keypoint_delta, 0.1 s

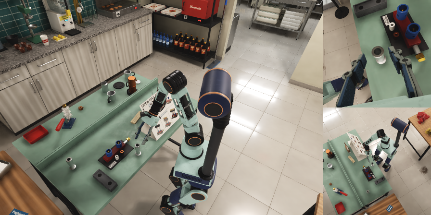R -130 1060 880, -44 76 -49, -75 -1 66, 59. Base. Camera 1199, 1 66 75, 100 -1 0

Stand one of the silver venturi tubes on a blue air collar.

R499502499 B500500500
